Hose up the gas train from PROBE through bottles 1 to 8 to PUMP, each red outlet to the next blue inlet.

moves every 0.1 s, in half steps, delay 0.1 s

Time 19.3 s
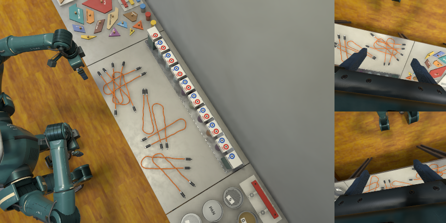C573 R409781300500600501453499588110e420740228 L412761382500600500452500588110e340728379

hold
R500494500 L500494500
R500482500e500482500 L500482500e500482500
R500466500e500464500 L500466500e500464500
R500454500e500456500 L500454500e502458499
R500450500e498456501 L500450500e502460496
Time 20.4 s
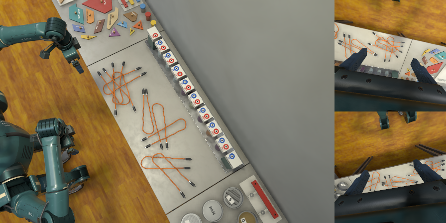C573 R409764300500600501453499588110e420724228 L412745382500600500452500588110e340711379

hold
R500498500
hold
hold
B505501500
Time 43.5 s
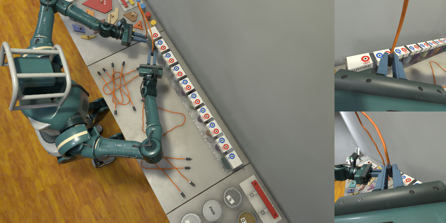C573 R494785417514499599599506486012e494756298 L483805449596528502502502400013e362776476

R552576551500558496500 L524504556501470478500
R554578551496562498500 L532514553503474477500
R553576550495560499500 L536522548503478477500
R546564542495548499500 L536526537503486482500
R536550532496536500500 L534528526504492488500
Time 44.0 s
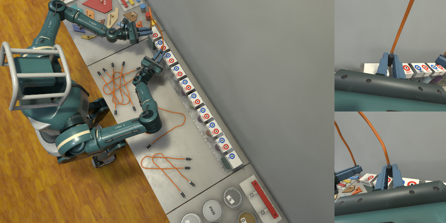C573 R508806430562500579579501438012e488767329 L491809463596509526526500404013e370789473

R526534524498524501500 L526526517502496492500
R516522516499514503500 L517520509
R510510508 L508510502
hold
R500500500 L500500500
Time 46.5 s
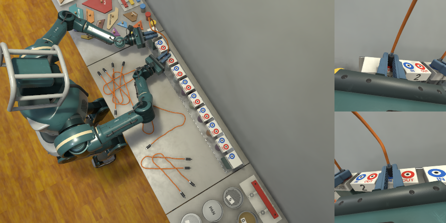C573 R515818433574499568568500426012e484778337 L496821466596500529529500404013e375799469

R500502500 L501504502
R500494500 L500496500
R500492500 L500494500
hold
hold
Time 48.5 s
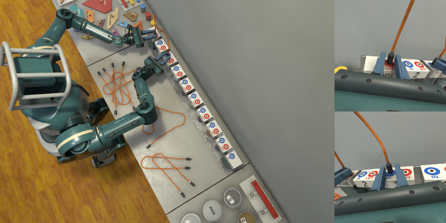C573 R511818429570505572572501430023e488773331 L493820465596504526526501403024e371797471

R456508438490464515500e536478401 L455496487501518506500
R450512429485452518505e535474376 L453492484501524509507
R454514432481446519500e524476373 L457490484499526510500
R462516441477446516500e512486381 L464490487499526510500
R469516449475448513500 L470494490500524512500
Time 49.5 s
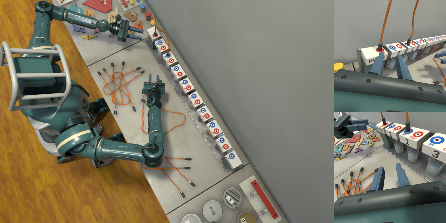C573 R492825399489549587599507508028e494767285 L474815458596523481480502402031e349788473

R470512450475456489500 L476484491504530514500
R459516436468450482500 L471474487505538516500
R443516425463448473500e493448492 L463466485505544516500
R434516418460454468500e489428502 L457460486506546513500
R434520421454470467500e486414520 L451456485503540505500
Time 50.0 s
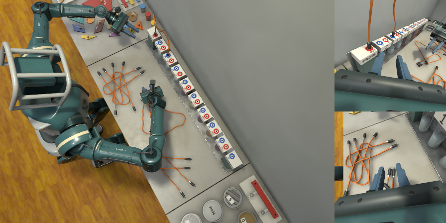C573 R479829382471574560588497546028e492757281 L466808455580535452448502415031e347786473

R436524429449486465500e485416542 L449454484499530498500
R445528440444498469500e490436565 L449458484496522493500
R457532451443508471500e495464585 L452460482492520491500
R469538465448514475500e500488593 L455462480490522492500
R476540475456516482500 L458464481489526493500
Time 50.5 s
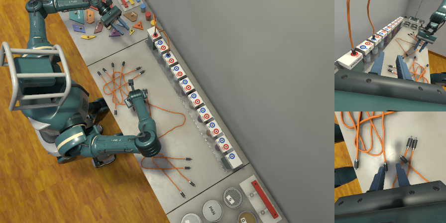C573 R466838366495599514587497549028e490743300 L452796451569528433430502429031e341782472

R485536486472512491500 L465470481489526493500
R493530492485506498500 L474478483490524495500
R498518497495502499500 L487488489495514499500
hold
hold
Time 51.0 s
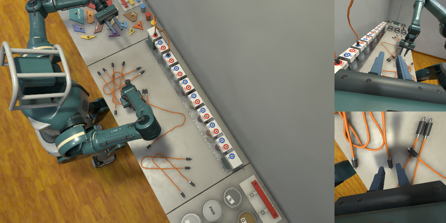C573 R464844364500600500590500544028e489744311 L447791447558521421419500441031e342782472

hold
R501522497504504502500e512526486
R501544495509506504500e521554473
R502548496509506504500e521562473
R502538499507504503500e515554479
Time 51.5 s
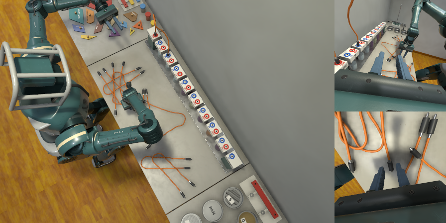C573 R464852363498600505591500540028e493754307 L447791447558521421419500441031e342783472

R500530500e508536493
R498522501
R499514503
R500506500
R500504500500500500472
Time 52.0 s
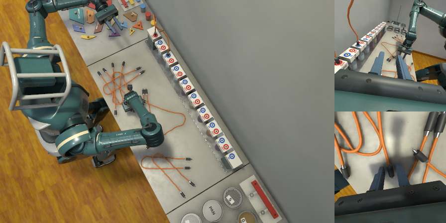C573 R464856364497600506592500540028e494759306 L447791447558521421419500441031e342783472

hold
hold
hold
hold
hold
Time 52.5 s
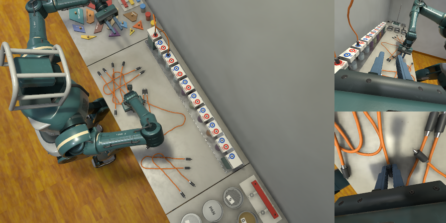C573 R464856364497600506592500540012e494759306 L447791447558521421419500441031e342783472

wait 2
R505484501
R509460504501500502500
R510428508505500504500
R513404513509500504500
R511390519516498507500
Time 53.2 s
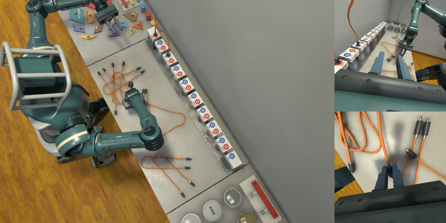C573 R466841366496599510592500540012e493752299 L447791447558521421419500441031e342783472

R508384525522496510500e487464436
R505388527526494512500e486472438
R501398529527492514500
R501408529528494516500
R500416528528494516500
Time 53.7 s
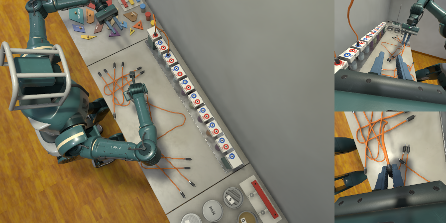C573 R468810374482592535589500546012e490746283 L447791447558521421419500441031e342783472

R496422528528494516500
R496424528528494516500
R496424528528494516500e497508479
R495422526528496516500
R495420526527498514500
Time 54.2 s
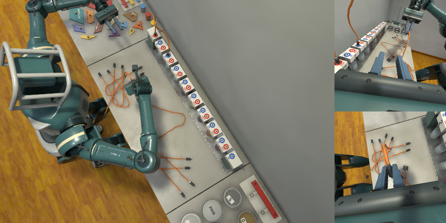C573 R466790380468578554586500550012e489749277 L447791447558521421419500441031e342783472

R495422526527498514500
R494422525525500515500
R495422522524502513500
R496420521522504510500e497492495
R500420519521508511500e495486496
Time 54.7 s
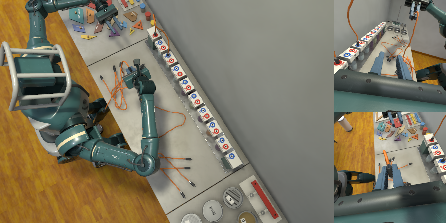C573 R465766387461557572587499549012e489750275 L447791447558521421419500441031e342783472

R502420515518510510500
R506420513514512508500
R509420511512514504500
R512422509509514504500
R520424506507516503500
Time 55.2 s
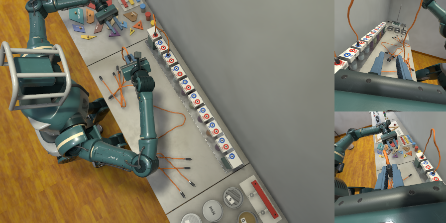C573 R467746390466547582592499539012e487744275 L447791447558521421419500441031e342782472

R528424504505516501500
R537428503503516501500e484464505
R545432501501518502500
R548434499498516501500
R553440496497514499500
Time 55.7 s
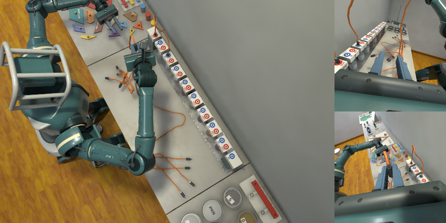C573 R479724391480546586597500523012e483735278 L447791447558521421419500441031e342783472

R552448497498512501500
R549456496500510500500
R537468496500506500500
R526480496500504500500
R512490500
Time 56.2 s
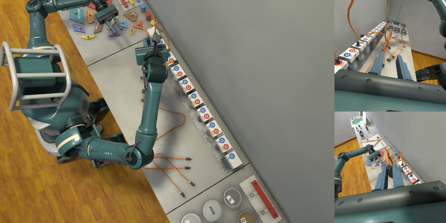C573 R489716390485547587599500517012e482731282 L447791447558521421419500441031e342783472

R503496501
hold
R500500500503500501500
hold
hold
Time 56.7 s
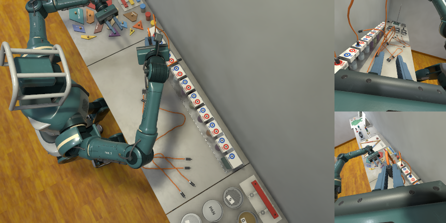C573 R490715390486546587599500516012e482731282 L447791447558521421419500441031e342783472

R499498498
hold
hold
hold
hold
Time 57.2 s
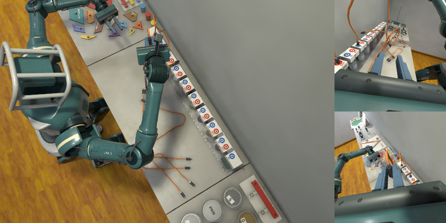C573 R490715390486546587599500516012e482731282 L447791447558521421419500441031e342783472

hold
hold
hold
hold
hold
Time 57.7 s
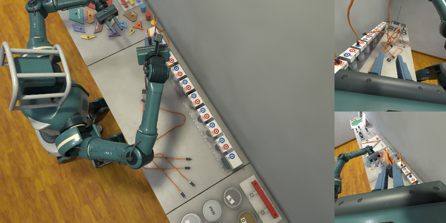C573 R490715390486546587599500516012e482731282 L447791447558521421419500441031e342783472

hold
hold
hold
hold
hold
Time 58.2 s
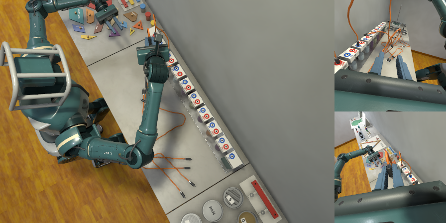C573 R490715390486546587599500516012e482731282 L447791447558521421419500441031e342783472

hold
hold
hold
hold
hold
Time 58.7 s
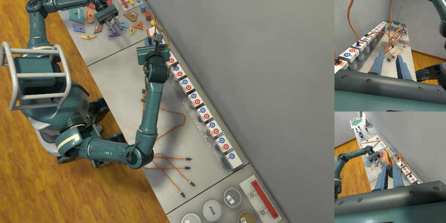C573 R490715390486546587599500516012e482731282 L447791447558521421419500441031e342783472

hold
hold
hold
hold
hold
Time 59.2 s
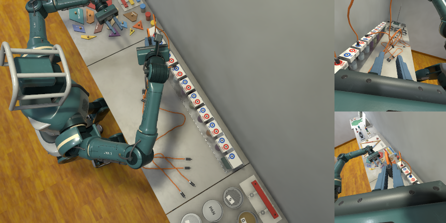C573 R490715390486546587599500516012e482731282 L447791447558521421419500441031e342783472

hold
hold
hold
hold
hold
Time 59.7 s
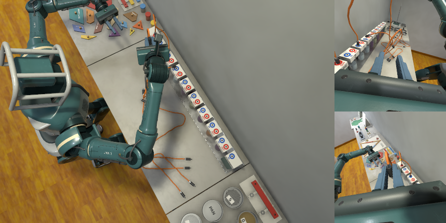C573 R490715390486546587599500516012e482731282 L447791447558521421419500441031e342783472

hold
hold
hold
hold
hold
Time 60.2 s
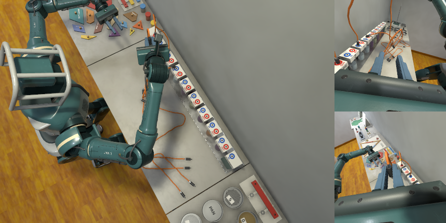C573 R490715390486546587599500516012e482731282 L447791447558521421419500441031e342783472

hold
hold
hold
hold
hold
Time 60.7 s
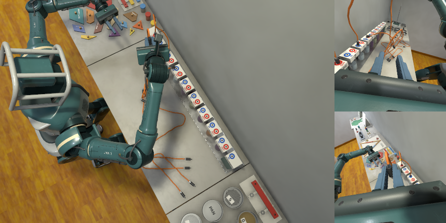C573 R490715390486546587599500516012e482731282 L447791447558521421419500441031e342783472

hold
hold
hold
hold
hold
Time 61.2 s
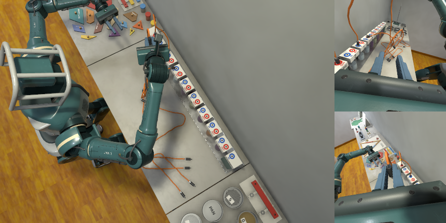C573 R490715390486546587599500516012e482731282 L447791447558521421419500441031e342783472

hold
hold
hold
hold
hold
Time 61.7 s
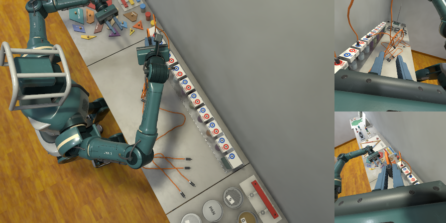C573 R490715390486546587599500516012e482731282 L447791447558521421419500441031e342783472

hold
hold
hold
hold
hold
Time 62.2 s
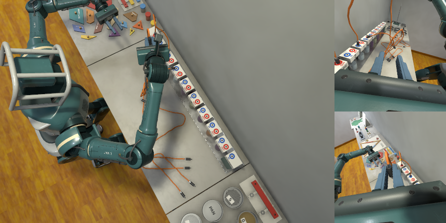C573 R490715390486546587599500516012e482731282 L447791447558521421419500441031e342783472

hold
hold
hold
hold
hold
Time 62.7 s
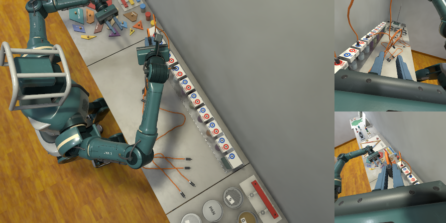C573 R490715390486546587599500516012e482731282 L447791447558521421419500441031e342783472

R497490499 L500498500499500498500
R493480497 L500496500
R487468494 L498492501497500499500
R486458492 L498490501496500498500
R482450490 L500490500496500498500
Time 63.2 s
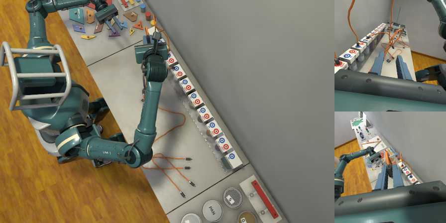C573 R487707388485546587599500516012e481728283 L447789447558518421419500441031e342783472

R479444489 L501488502496500498500
R479440489 L500486500495500496500
R479444489e478466513 L498488501
R482450490 L498490501496500498500
R483456491 L500490500496500498500
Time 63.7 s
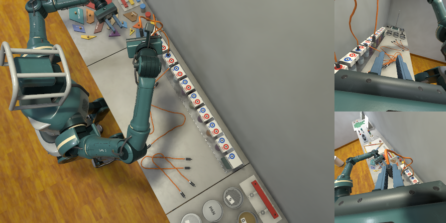C573 R482693385486546588599500516012e475721286 L447786448559514420419500441031e342782472

R487466494 L500494500
R492476495 L500496500497500499500
R496488498
hold
hold
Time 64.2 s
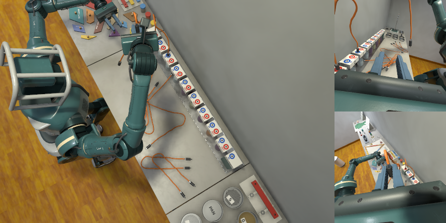C573 R480688384485546588599500516012e473718288 L447785448559512420419500441031e342783472

L500500500
hold
hold
hold
hold
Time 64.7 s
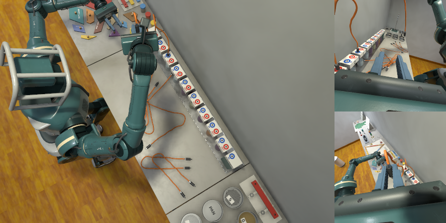C573 R480688384486546588599500516012e473718288 L447785448559512420419500441031e342783472

hold
hold
hold
hold
hold
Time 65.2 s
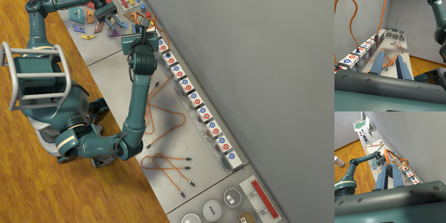C573 R480688384486546588599500516012e473718288 L447785448559512420419500441031e342783472

hold
hold
hold
hold
hold
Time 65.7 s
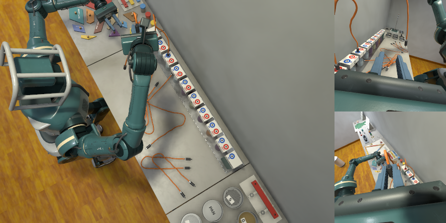C573 R480688384486546588599500516012e473718288 L447785448559512420419500441031e342783472

hold
hold
hold
hold
hold
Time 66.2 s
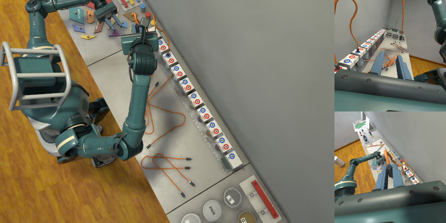C573 R480688384486546588599500516012e473718288 L447785448559512420419500441031e342783472

hold
hold
hold
hold
hold
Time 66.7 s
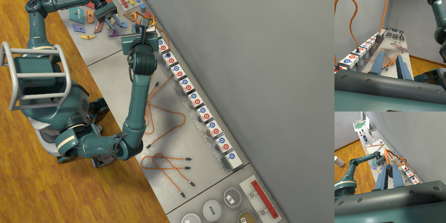C573 R480688384486546588599500516012e473718288 L447785448559512420419500441031e342783472

hold
hold
hold
hold
hold
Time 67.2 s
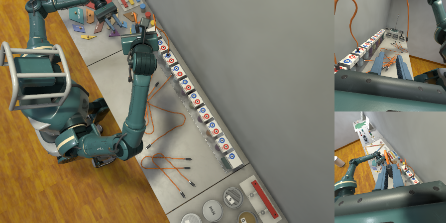C573 R480688384486546588599500516012e473718288 L447785448559512420419500441031e342783472

hold
hold
hold
hold
hold
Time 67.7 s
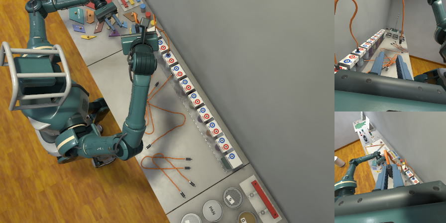C573 R480688384486546588599500516012e473718288 L447785448559512420419500441031e342783472

hold
hold
hold
hold
hold
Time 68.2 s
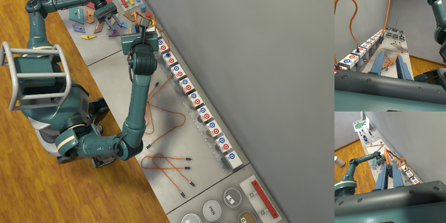C573 R480688384486546588599500516012e473718288 L447785448559512420419500441031e342783472

hold
hold
hold
hold
hold
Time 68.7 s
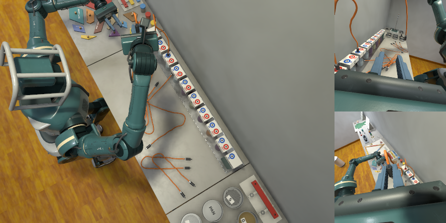C573 R480688384486546588599500516012e473718288 L447785448559512420419500441031e342783472

hold
hold
hold
hold
hold
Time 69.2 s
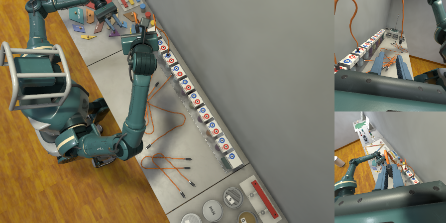C573 R480688384486546588599500516012e473718288 L447785448559512420419500441031e342783472

hold
hold
hold
hold
hold
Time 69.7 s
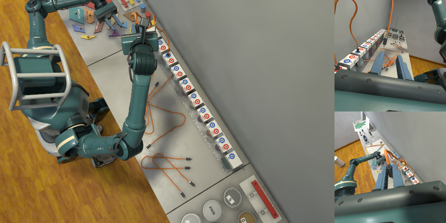C573 R480688384486546588599500516012e473718288 L447785448559512420419500441031e342783472

hold
hold
hold
hold
hold
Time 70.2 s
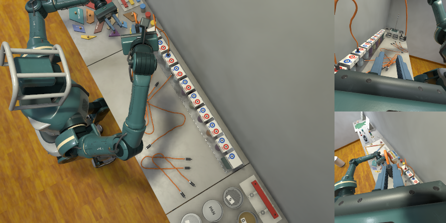C573 R480688384486546588599500516012e473718288 L447785448559512420419500441031e342783472

hold
hold
hold
hold
hold
